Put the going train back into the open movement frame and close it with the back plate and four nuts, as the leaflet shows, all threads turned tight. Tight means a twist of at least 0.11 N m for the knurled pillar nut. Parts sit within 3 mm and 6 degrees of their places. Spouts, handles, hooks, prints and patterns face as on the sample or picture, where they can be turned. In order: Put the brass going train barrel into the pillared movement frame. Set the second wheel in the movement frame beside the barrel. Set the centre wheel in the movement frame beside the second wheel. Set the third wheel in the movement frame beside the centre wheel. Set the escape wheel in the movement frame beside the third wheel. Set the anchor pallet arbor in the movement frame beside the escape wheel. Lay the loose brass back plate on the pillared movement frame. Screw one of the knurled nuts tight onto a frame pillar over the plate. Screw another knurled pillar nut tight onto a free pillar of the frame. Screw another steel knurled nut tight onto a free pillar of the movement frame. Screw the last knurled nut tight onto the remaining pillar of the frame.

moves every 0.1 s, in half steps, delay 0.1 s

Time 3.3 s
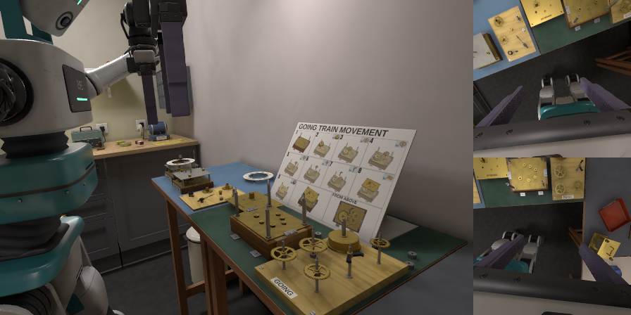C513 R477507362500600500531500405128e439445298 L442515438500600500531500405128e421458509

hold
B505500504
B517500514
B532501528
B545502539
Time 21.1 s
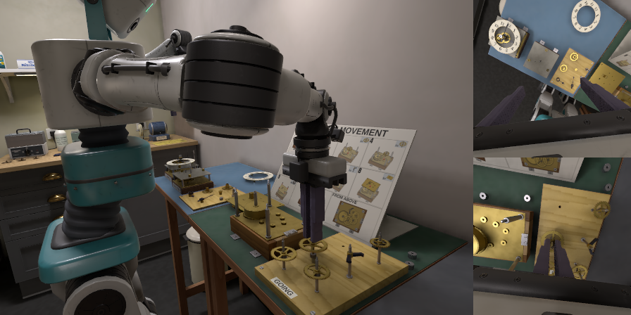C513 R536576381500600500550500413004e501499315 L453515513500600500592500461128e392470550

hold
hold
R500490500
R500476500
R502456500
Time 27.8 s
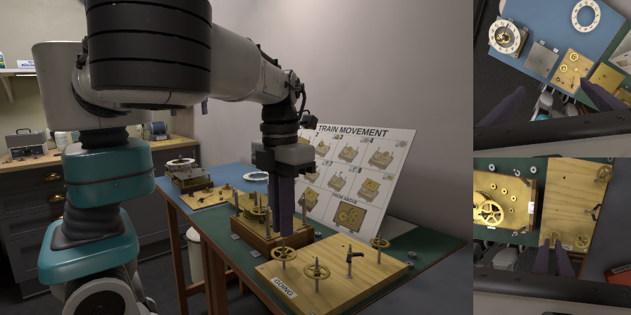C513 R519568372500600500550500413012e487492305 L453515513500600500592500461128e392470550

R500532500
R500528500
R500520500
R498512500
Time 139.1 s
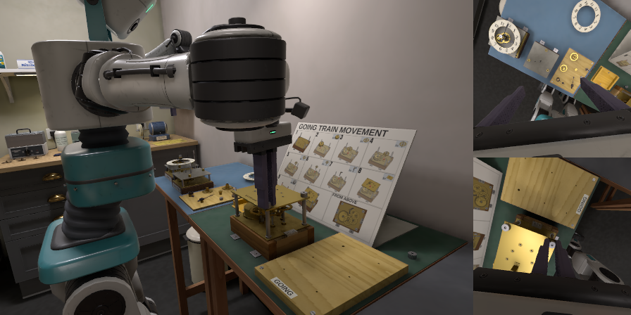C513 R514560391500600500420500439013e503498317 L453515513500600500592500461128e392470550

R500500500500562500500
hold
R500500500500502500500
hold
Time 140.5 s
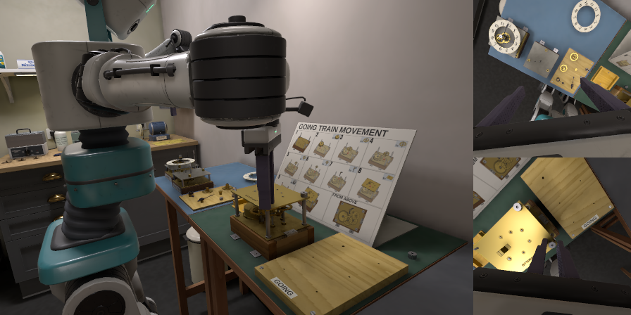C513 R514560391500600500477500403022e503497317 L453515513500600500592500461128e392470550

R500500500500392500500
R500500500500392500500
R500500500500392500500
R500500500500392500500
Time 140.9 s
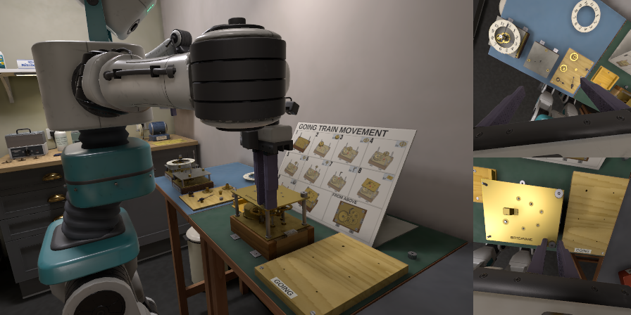C513 R514560391500600500557500418022e503498317 L453515513500600500592500461128e392470550

R500500500500392500500
R500500500500394500500e502494502
R500500500500394500500
R502500500502392500500
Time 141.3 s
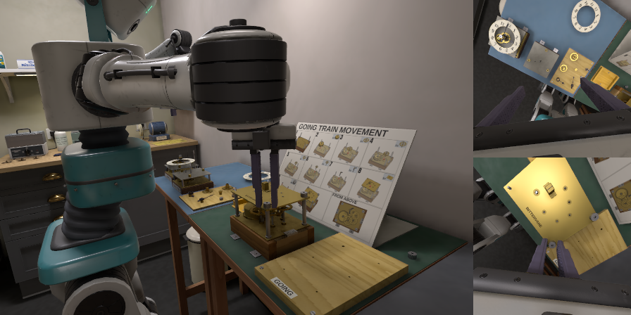C513 R514560391500600500599500485022e503497317 L453515513500600500592500461128e392470550

R500500500502392500500
R500500500500392498500
R500500500500392498500
R500500500500392500500
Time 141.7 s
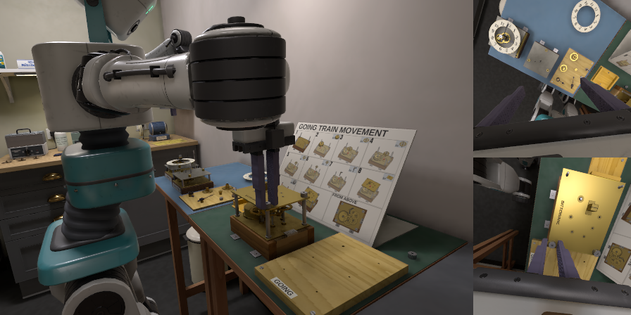C513 R514560391500600500578500563022e503498317 L453515513500600500592500461128e392470550

R500500500500392500500
R500500500500392500500e500494498
R500500500500392500500
R500500500500392500500
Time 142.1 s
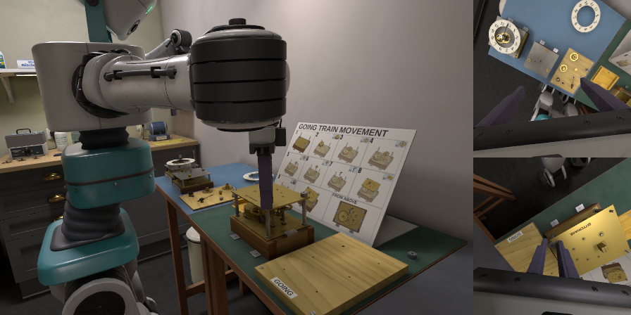C513 R514560391500600500496500600022e503497317 L453515513500600500592500461128e392470550

R500500500500392500500
R500500500500392500478
R500500500500392500500
R500500500500402500500
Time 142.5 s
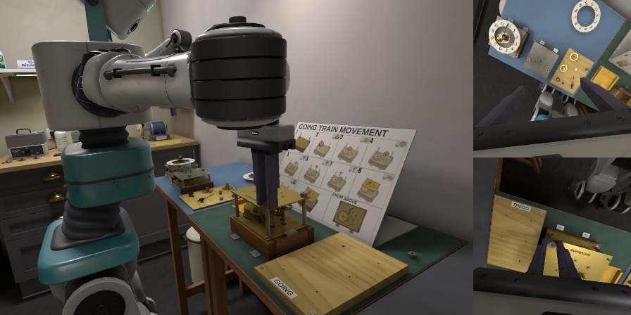C513 R514560391500600500430500572022e503497317 L453515513500600500592500461128e392470550

R500500500500446500500
R500500500500500500500
R500500500500552500500
R500500500500588500500
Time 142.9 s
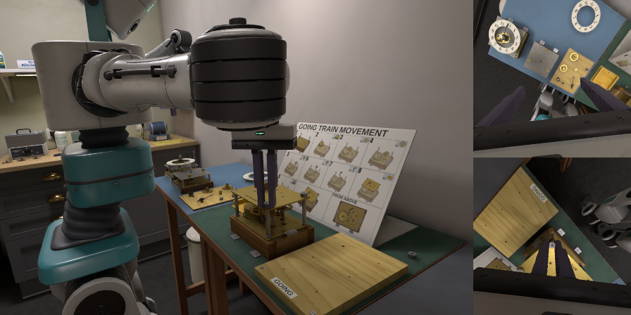C513 R514560391500600500410500544013e503498317 L453515513500600500592500461128e392470550

R500500500500602500500e500496498
R500500500500606500500
R500500500500606500500
R500500500500604500500
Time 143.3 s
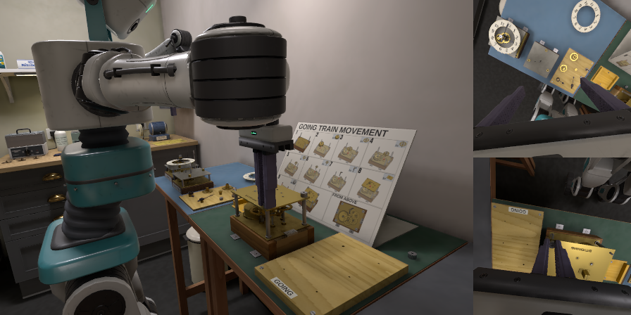C513 R514560391500600500457500590013e503497317 L453515513500600500592500461128e392470550

R500500500500604500500
R500500500500606500500
R500500500500606500500
R500500500500606500500e499496496
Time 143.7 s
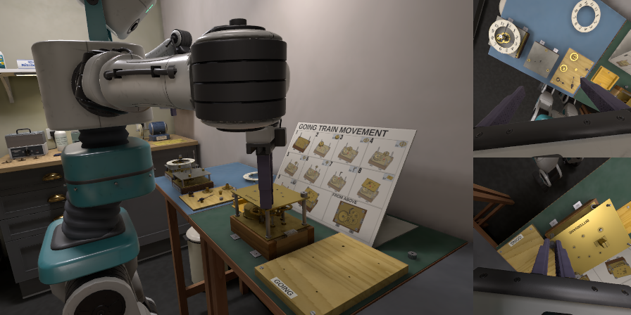C513 R514560391500600500536500593013e503498317 L453515513500600500592500461128e392470550

R500500500500606500500
R500500500500604500500
R500500500500604500500
R500500500500606500500
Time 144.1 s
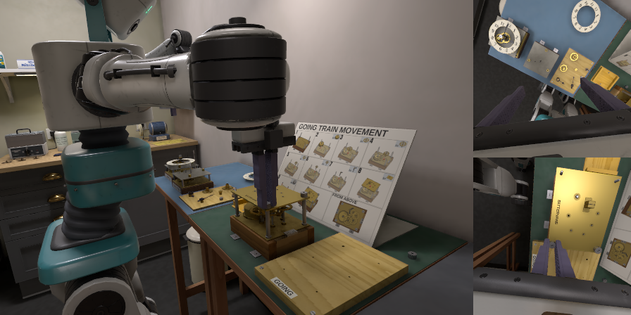C513 R514560391500600500592500539013e503498317 L453515513500600500592500461128e392470550

R500500500500606500500
R500500500500606500500e500496498
R500500500500606500500
R500500500500604500500
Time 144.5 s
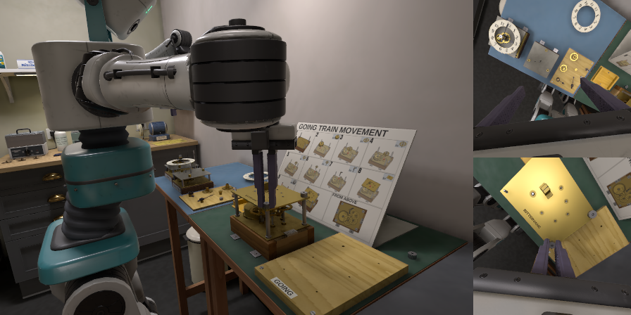C513 R514560391500600500592500460013e503498317 L453515513500600500592500461128e392470550

R500500500500604500500
R500500500500606500500
R500500500500606500500
R500500500500606500500
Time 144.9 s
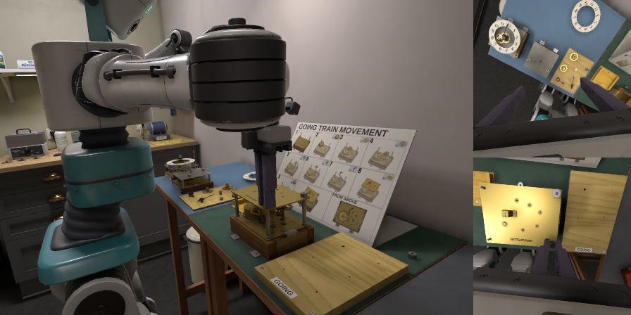C513 R514560391500600500535500406013e503498317 L453515513500600500592500461128e392470550

R500500500500606500500e500496498
R500500500500602500500
R500500500500578500500
R500500500500548500500
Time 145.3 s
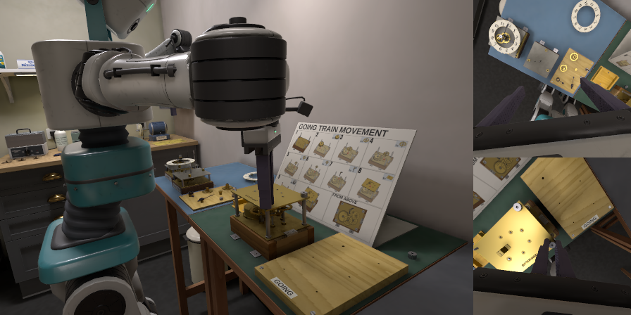C513 R514560391500600500459500409014e503497317 L453515513500600500592500461128e392470550

R500500500500522500500
hold
hold
R500500500500502500510
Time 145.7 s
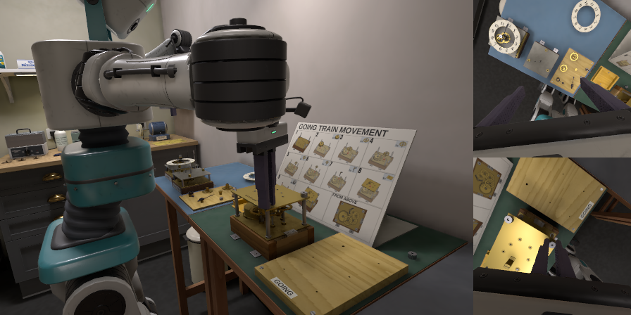C513 R514560391500600500440500420014e503498317 L453515513500600500592500461128e392470550

hold
hold
hold
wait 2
R500488500
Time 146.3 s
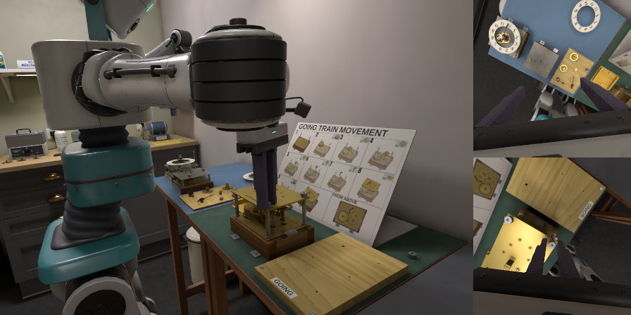C513 R514560391500600500440500420024e503498317 L453515513500600500592500461128e392470550

R502474500
R504456499500496500500
R512448498500488500500
R532460496500468502500
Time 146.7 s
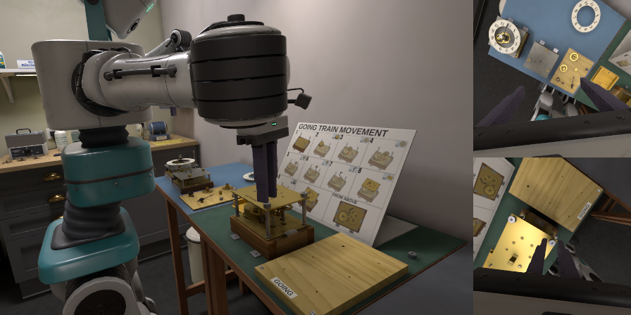C513 R514555391500600500441500420024e503497317 L453515513500600500592500461128e392470550

R552480496500448502500
R570494494500430500500
R582500492500418498500e510500510
R586502491500414498500e513498514
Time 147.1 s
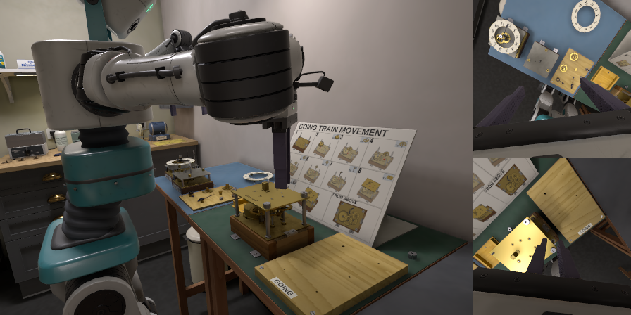C513 R527549390499600500482500402024e505496320 L453515513500600500592500461128e392470550

R588500491500414498500
R586500491500412498500
R588500491500412498500
R588500493500412498500
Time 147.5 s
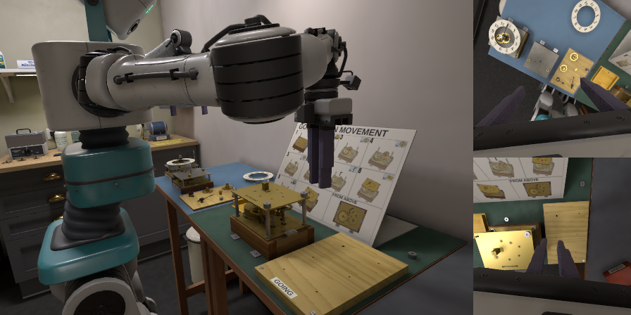C513 R546549387499600500546501411024e510497325 L453515513500600500592500461128e392470550

R588500493500412498500
R586500491500412498500
R586502491501414496500e524494540
R588510493501414496500e523494544
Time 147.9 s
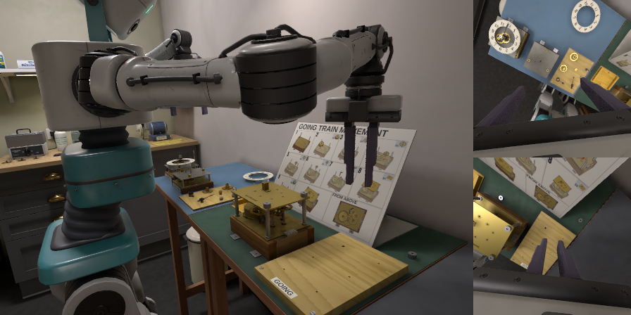C513 R563549385498600500588501452024e514497332 L453515513500600500592500461128e392470550

R588520493500414498500e525494554
R580544492500420498500
R570564494499430496500
R548586495499452496500
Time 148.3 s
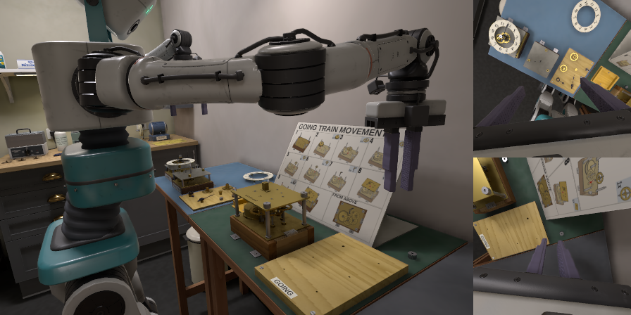C513 R583556383498600500598502520024e521498346 L453515513500600500592500461128e392470550

R528598497499472496500
R514598499
R504586501
R500562502
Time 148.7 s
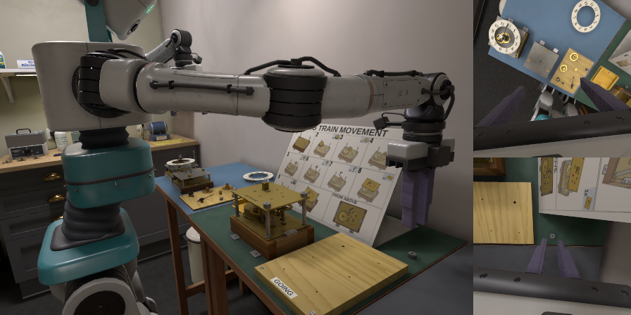C513 R589574382499600500593501538024e521504350 L453515513500600500592500461128e392470550

R500536500
R500516500
hold
R500500500
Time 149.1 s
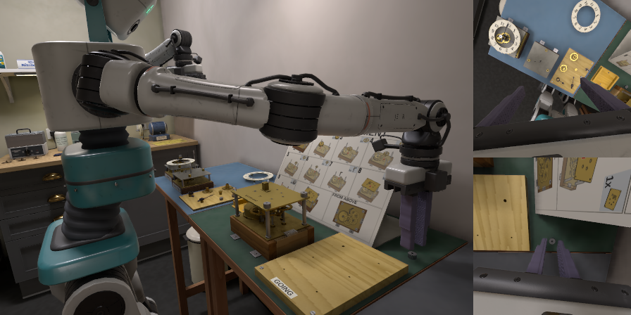C513 R589584383500600500593500538024e521508352 L453515513500600500592500461128e392470550

hold
hold
R500506500
R500514500
R500522500
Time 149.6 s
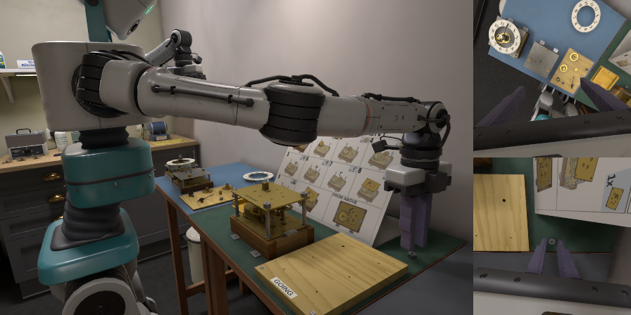C513 R589585382500600500593500537024e521508352 L453515513500600500592500461128e392470550

R500526500500498500500
R500522500
R500514500
R500508498
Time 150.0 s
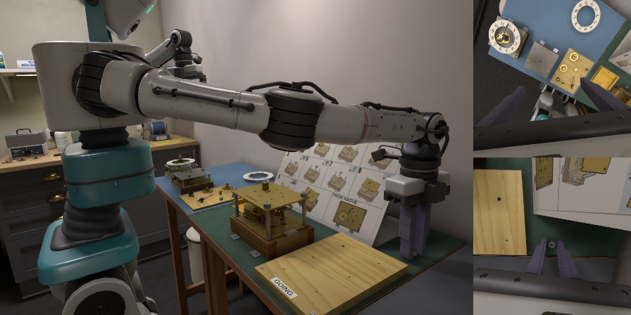C513 R589590383500600500592500538024e521510353 L453515513500600500592500461128e392470550

hold
hold
R500500500500500500476
hold
hold
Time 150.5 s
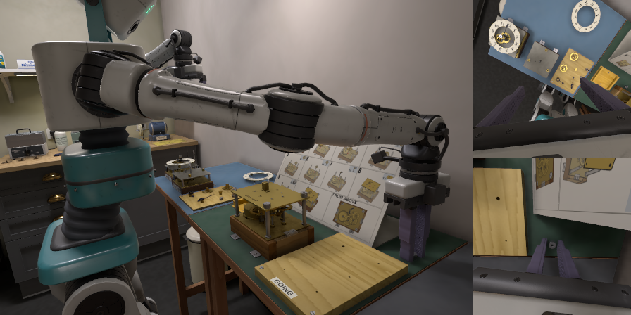C513 R589590382500600500592500538024e521511353 L453515513500600500592500461128e392470550

hold
hold
hold
R500488500
R500472500
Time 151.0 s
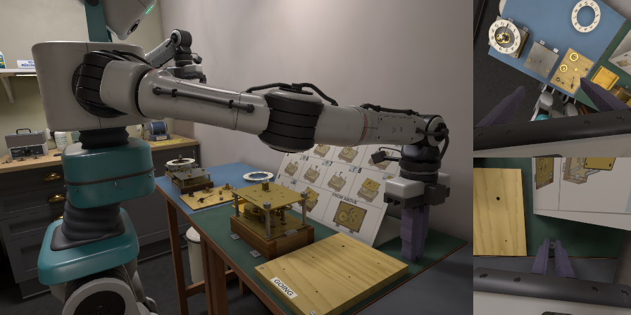C513 R589589382500600500592500538014e521511353 L453515513500600500592500461128e392470550

R500448500
R500426500e503462485
R500410500
R496402503500498502500
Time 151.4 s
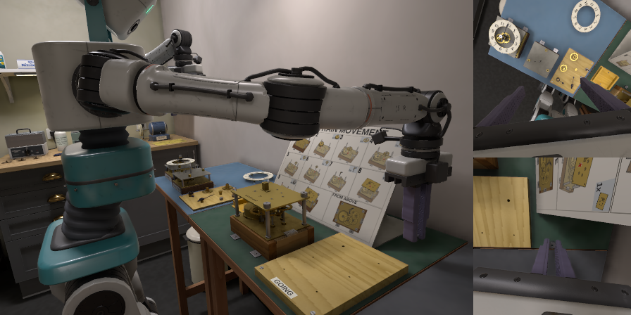C513 R589577382501600500592500538014e521506350 L453515513500600500592500461128e392470550

R486402511500486502500
R473408520500472500500
R455424531500454500500
R441442544500436502500
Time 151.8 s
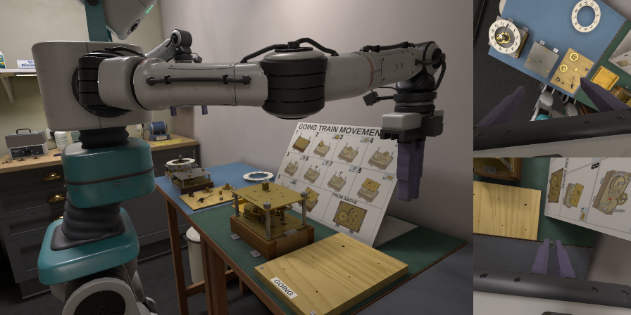C513 R585556386501600500585499552014e521498347 L453515513500600500592500461128e392470550

R429466553500424502500
R423486556500418502500e495494485
R422496558500416502500
R420500559500416502500
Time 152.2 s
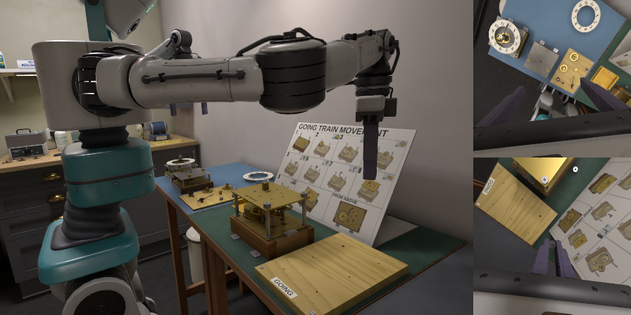C513 R569549397501600500541500591014e520496343 L453515513500600500592500461128e392470550

R420502559500418502500
R420500559500418502500
R422500558500416502500
R422502558500416502500
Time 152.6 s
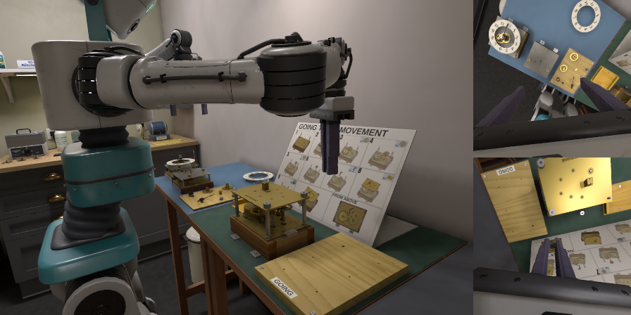C513 R549549412501600500470500595014e520497345 L453515513500600500592500461128e392470550

R420500559500416502500e511496533
R420500559500416502500
R422500558500418502500
R423500556500420502500
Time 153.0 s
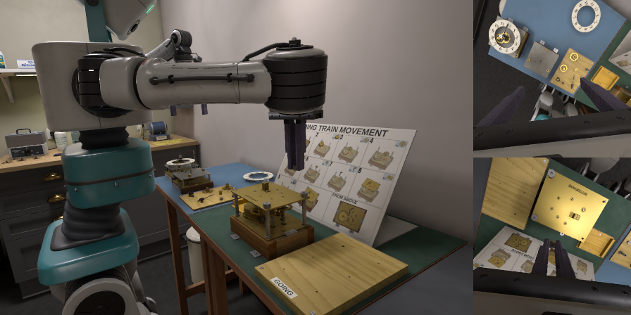C513 R534549424500600500423500564014e522497350 L453515513500600500592500461128e392470550

R432504550500428500500
R445512541502440500500
R464518525502462502500
R484520511500484502500
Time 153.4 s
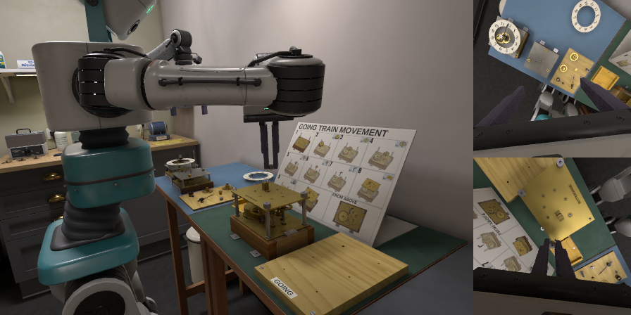C513 R520551434501600500402501518014e524498360 L453515513500600500592500461128e392470550

hold
R500504502500498500500
hold
R500500500
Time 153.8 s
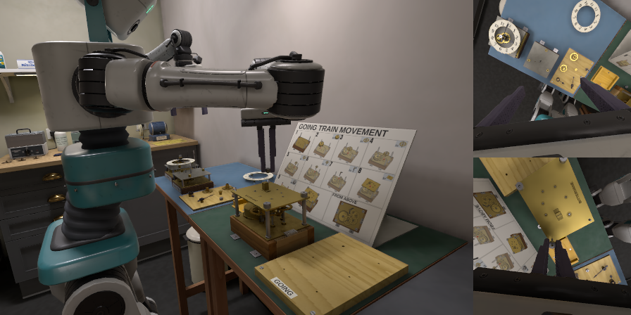C513 R519553435500600500401500514014e524500362 L453515513500600500592500461128e392470550

R500500500
R500510500
R500520500
R502524500
R502522500
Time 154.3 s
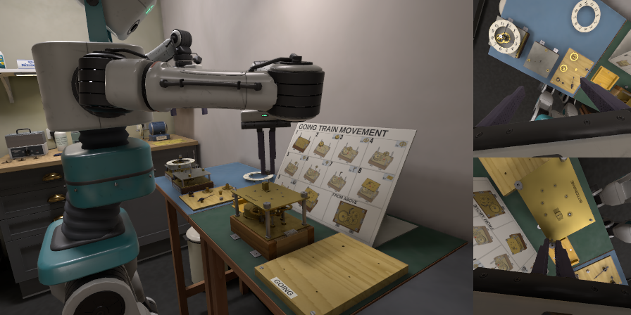C513 R519555435500600500401500514014e524501362 L453515513500600500592500461128e392470550

R500516500
R500512500
R500510500
R500508500
